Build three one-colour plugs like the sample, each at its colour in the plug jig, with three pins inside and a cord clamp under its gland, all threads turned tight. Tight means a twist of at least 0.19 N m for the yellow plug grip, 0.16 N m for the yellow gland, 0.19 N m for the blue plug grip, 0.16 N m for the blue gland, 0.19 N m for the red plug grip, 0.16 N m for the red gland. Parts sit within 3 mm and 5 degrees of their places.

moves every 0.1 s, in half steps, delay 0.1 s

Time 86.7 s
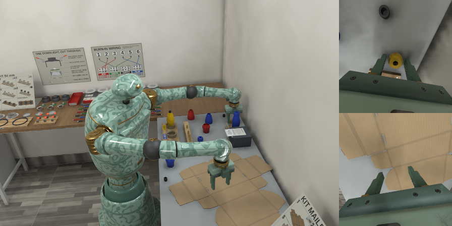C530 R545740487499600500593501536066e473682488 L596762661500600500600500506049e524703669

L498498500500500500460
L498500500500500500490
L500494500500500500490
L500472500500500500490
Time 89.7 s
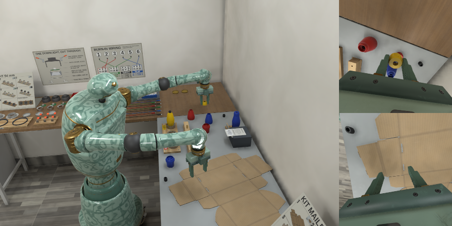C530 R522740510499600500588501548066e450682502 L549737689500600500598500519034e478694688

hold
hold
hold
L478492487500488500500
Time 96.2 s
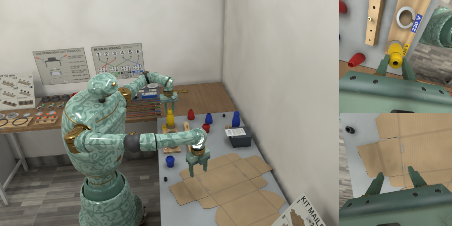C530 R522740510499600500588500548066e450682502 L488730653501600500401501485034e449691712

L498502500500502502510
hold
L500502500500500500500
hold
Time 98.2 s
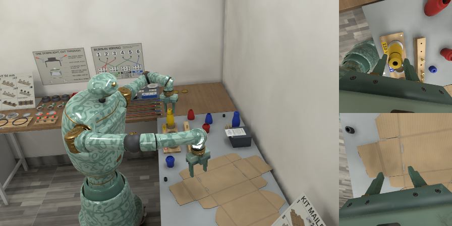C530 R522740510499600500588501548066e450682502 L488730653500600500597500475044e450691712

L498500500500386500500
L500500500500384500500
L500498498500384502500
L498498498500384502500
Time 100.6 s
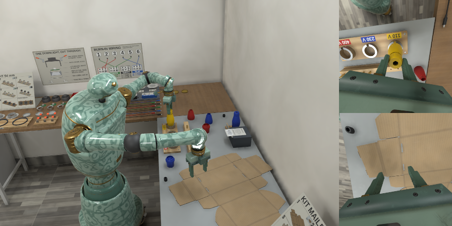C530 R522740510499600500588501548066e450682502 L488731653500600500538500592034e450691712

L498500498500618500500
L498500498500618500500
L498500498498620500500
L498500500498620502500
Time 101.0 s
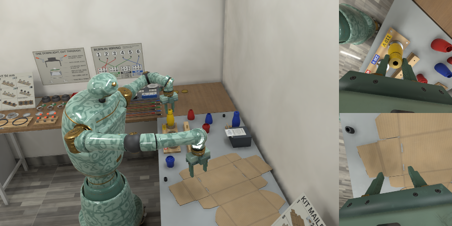C530 R522740510499600500588501548066e450682502 L488731653501600500595499531034e450691712

L498500500498620502500
L498500500500620500500
L498500500500618500500
L498500500500620500500
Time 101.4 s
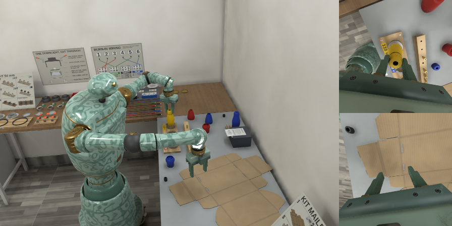C530 R522740510499600500588501548066e450682502 L488731653501600500585500448034e450691712

L498500500500618500500
L498500500500618500500
L498500500500620500500
L498500500500620500500
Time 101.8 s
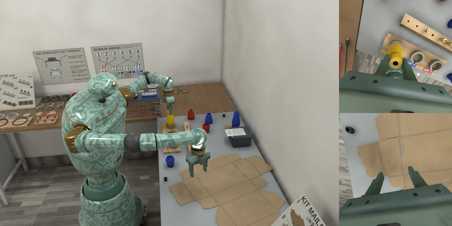C530 R522740510499600500588501548066e450682502 L488731653500600500515500401034e450691712

L498500500500618502500
L498500500500618502500
L498500500498620500500
L498500500498612500500
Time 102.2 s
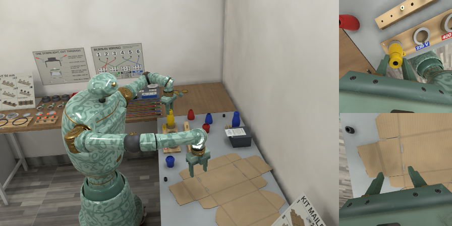C530 R522740510499600500588501548066e450682502 L488731653500600501435500424034e450692712

L498500500500572500500
hold
hold
hold
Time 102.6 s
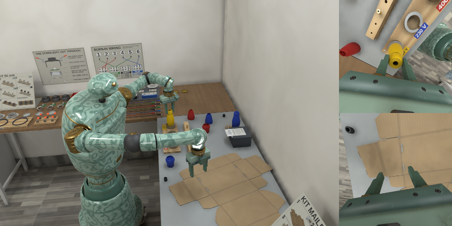C530 R522740510499600500588501548066e450682502 L488731653500600500409500458034e450692712

L498498500500500500510
hold
hold
L500500500
L500500500500474500500
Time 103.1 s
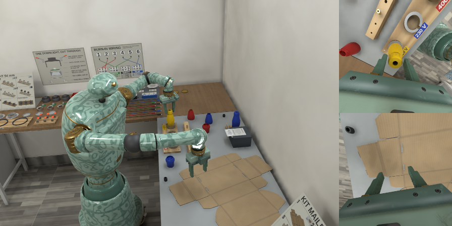C530 R522740510499600500588501548066e450682502 L488731653500600500409500458044e450692712

L500500500500428500500
L498498500500396500500
L498498500500384500500
L498498500500382500500
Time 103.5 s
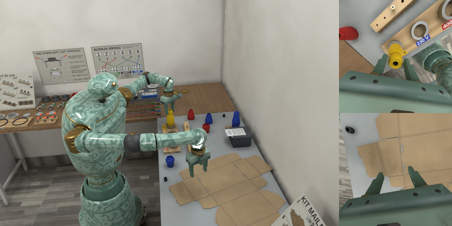C530 R522740510499600500588501548066e450682502 L488731653500600500436500424045e450692712

L500498500500380500500
L500498500500382502500
L498500500500382502500
L498500500502382500500
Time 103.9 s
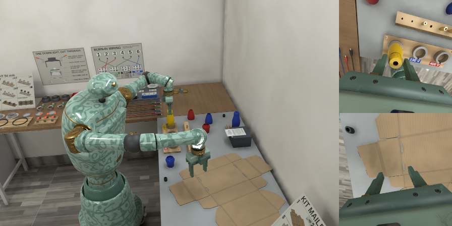C530 R522740510499600500588501548066e450682502 L488731653500600500516500401045e450692712

L498498500502382500500
L500498498500382500500
L500500500500382500500
L498500500500382502500
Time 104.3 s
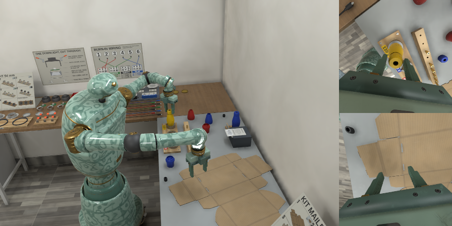C530 R522740510499600500588501548066e450682502 L488731653500600500585500448045e450691712

L498498500500382502500
L500498500502382500500
L500500500502380500500
L498500500500382500500
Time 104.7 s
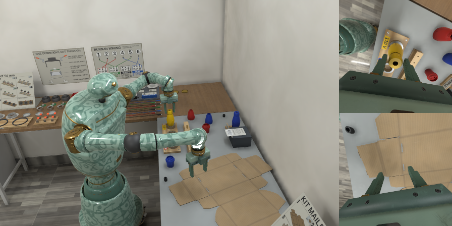C530 R522740510499600500588501548066e450682502 L488731653500600500595500530045e450691712

L498498500500382500500
L498498500500382502500
L500498500500382502500
L500500500500382500500
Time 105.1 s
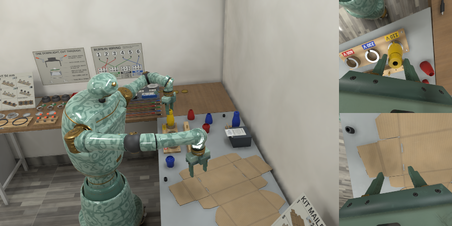C530 R522740510499600500588501548066e450682502 L488731653500600500539500592045e450691712

L498500500502382500500
L498498500500406500500
L498498498500452500500
hold
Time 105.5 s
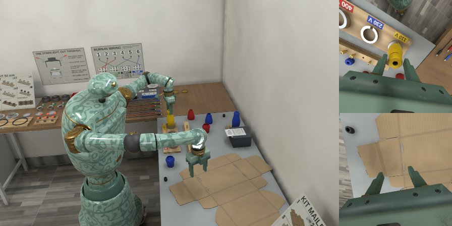C530 R522740510499600500588501548066e450682502 L488731653500600500461500592044e450692712

hold
hold
L500500500500500500460
L500500500500500500460
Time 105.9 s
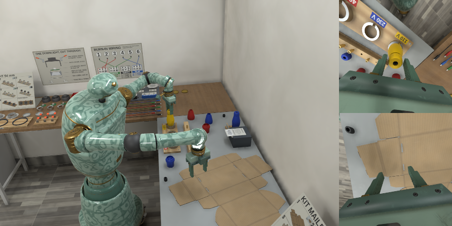C530 R522740510499600500588501548066e450682502 L488731653500600500456500590044e450692712

L498500500500500500490
L498500500500500500490
L500500500500526500490
L500500500500572500500
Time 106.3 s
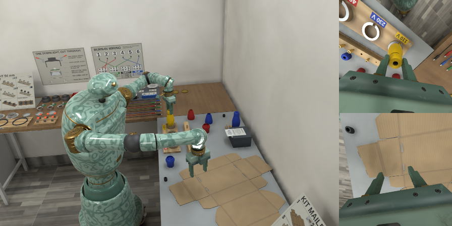C530 R522740510499600500588501548066e450682502 L488731653500600500458500591034e450692712

L498500500498606500500
L498500500498618500500
L498500500498620500500
L500500500500620500500
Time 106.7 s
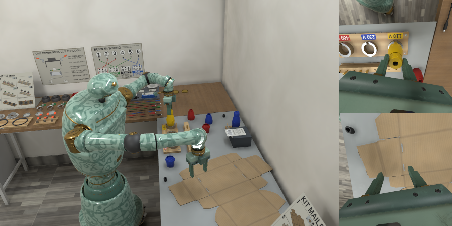C530 R522740510499600500588501548066e450682502 L488731653500600500531500595034e450692712

L500500500498618500500
L498500500498620500500
L498500498498620500500
L498500498498620500500
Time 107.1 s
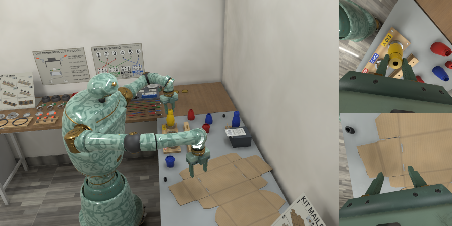C530 R522740510499600500588501548066e450682502 L488731653500600500593500538034e450692712

L498500498498618500500
L498500500498618500500
L498500500498620500500
L498500500500618500500
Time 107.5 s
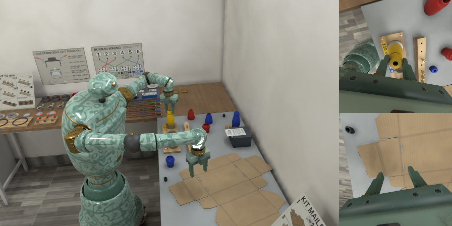C530 R522740510499600500588501548066e450682502 L488731653500600500589500454034e450692712

L498500500500620500500
L498500500500620500500
L498500500498618500500
L498500500498618500500
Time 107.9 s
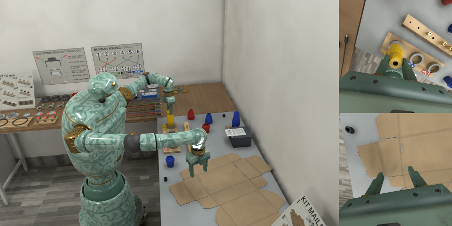C530 R522740510499600500588501548066e450682502 L488731653500600500523500403034e450692712

L498500500500620500500
L498500500500620500500
L498500500500620500500e500496502
L498500500498618500500
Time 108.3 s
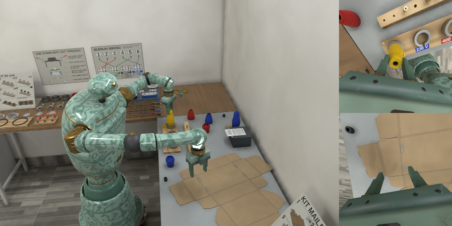C530 R522740510499600500588501548066e450682502 L488731653500600500440501420034e450693712

L498500500498592500500
L498500500500546500500
hold
L498500500500502502500
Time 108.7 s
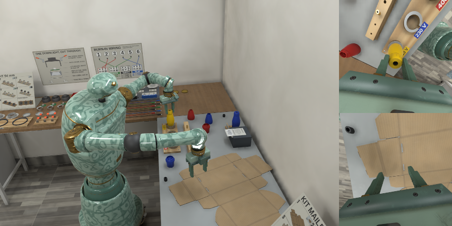C530 R522741510499600500588501548066e450682503 L488731653501600500408501461034e450692712

hold
hold
hold
L498500500500500500510
hold
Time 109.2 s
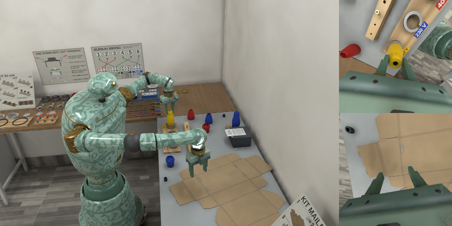C530 R522740510499600500588501548066e450682503 L488731653500600500408501461034e450692712

hold
hold
L498498500500474500500
L498498500500428500500
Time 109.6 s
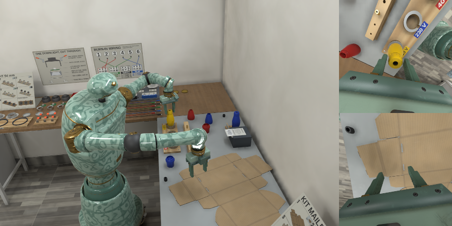C530 R522740510499600500588501548066e450682503 L488732653500600501409500460044e450692712

L500498500500394500500
L500498500500382500500
L498500500500380502500
L498500500500380502500
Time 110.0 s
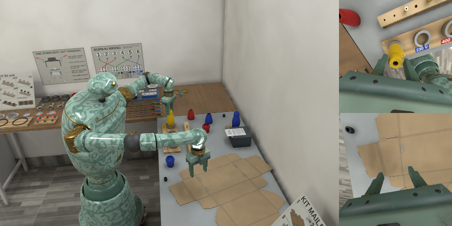C530 R522740510499600500588501548066e450682503 L488731653500600500461500408044e450692712

L500498500502382500500
L500498500502382500500
L498500500500380500500
L498500500500382500500
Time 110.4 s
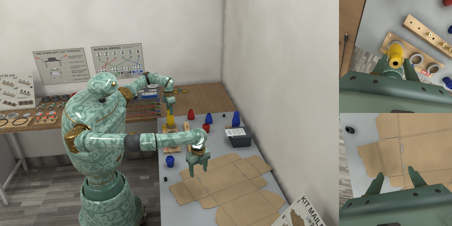C530 R522740510499600500588501548066e450682503 L488731653500600500545500411044e450692712

L498498500502382500500
L500498498502382502500
L500500498500382500500
L498500500500380500500
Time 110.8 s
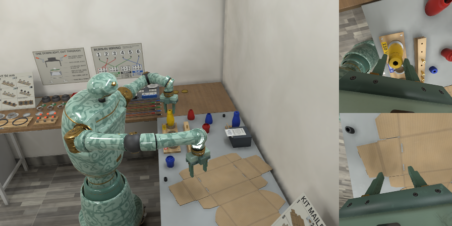C530 R522740510499600500588501548066e450682503 L488731653500600500597500476044e450692712

L498498502500382500500
L498498500500380502500
L500500500500380502500
L500500500500380500500
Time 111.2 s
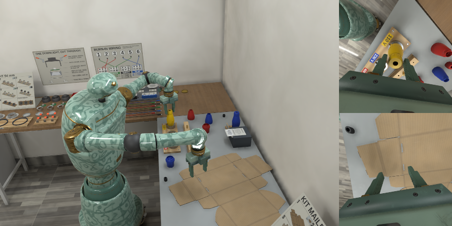C530 R522740510499600500588501548066e450682503 L488731653500600500581500558044e449691712

L498498500502380500500
L498498500502380500500
L500498498500380500500
L500500500500380500500
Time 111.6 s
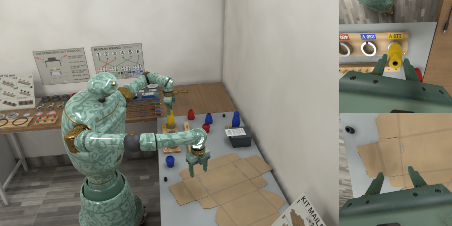C530 R522740510499600500588501548066e450682503 L488731653501600500507500600044e450692712

L498500500500408500500
L498498500500454500500
hold
hold
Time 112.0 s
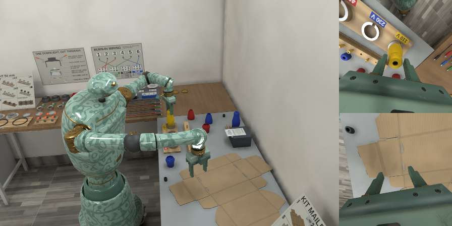C530 R522740510499600500588501548066e450682503 L488731653500600500456500590044e450691712

hold
L498500500500500500460
L498500500500500500460
L500500500500500500464
hold
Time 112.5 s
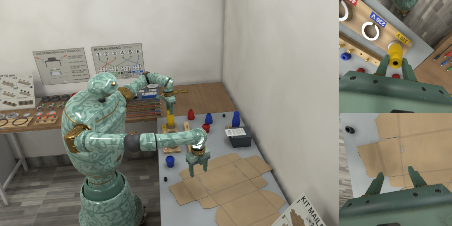C530 R522740510499600500588501548066e450682503 L488731653500600500456500590034e449691712

L498500500500524500500
L498500500500568500500
L498500500498600500500
L500500500498614500500
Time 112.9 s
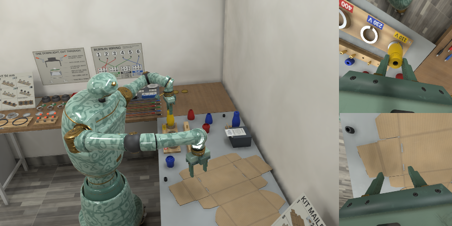C530 R522740510499600500588501548066e450682503 L488731653500600500476500597034e450692712

L498500498498614500500
L498500498500612500500
L498500498498612500500
L498500500498614500500
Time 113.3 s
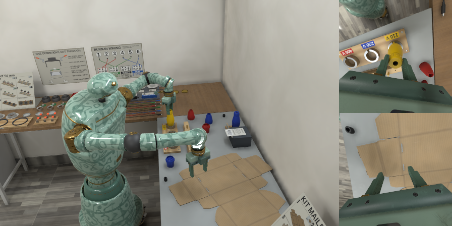C530 R522740510499600500588501548066e450682503 L488731653500600500555499583034e450692712

L498500500498612500500
L498500498498614500500
L498500498498614502500
L498500498498614502500
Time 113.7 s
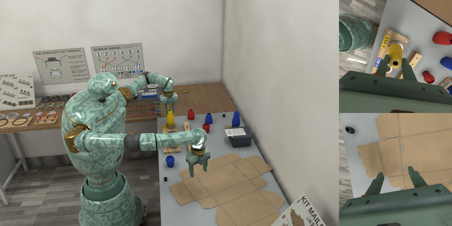C530 R522740510499600500588501548066e450682503 L488732653501600500599499516034e449692712

L498500498498614500500
L498500500498614500500
L498500500500612500500
L498500500500612500500
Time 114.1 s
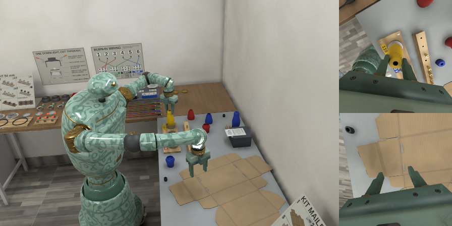C530 R522740510499600500588501548066e450682503 L488732653500600500578500438034e450692712

L498500500500614500500
L498500500498614500500
L498500500500616500500
L498500500500614500500
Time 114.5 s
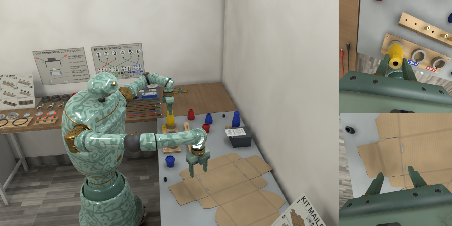C530 R522740510499600500588501548066e450682503 L488732653500600500508500400034e450692712

L498500500500608500500
L498500500500592500500
L498500500498580500500e498494502
L500500500498570500500
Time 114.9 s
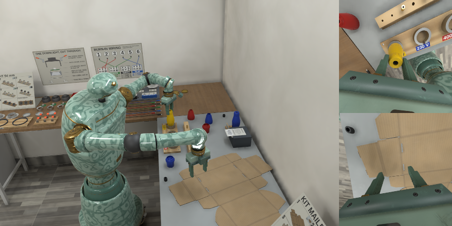C530 R522740510499600500588501548066e450682503 L488732653500600501439501421036e450693712

L500498500500560500500
L500498498500550500500
L498500498500538500500
hold
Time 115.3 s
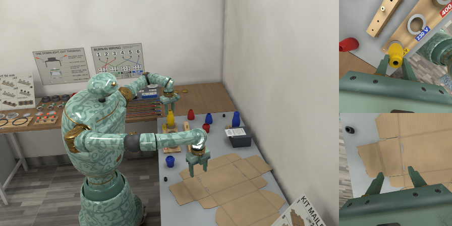C530 R522741510499600500588501548066e450682503 L488732653500600501412500452035e450692712

hold
hold
L498498498498494500500
L498498498498484500500
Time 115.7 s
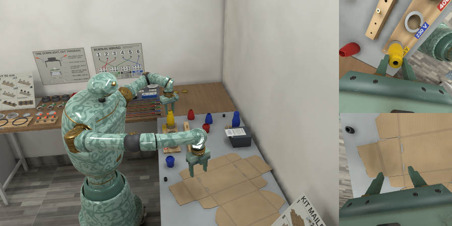C530 R522740510499600500588501548066e450682503 L488732653500600501409501458035e450692712

hold
L500500498500494500500
hold
hold
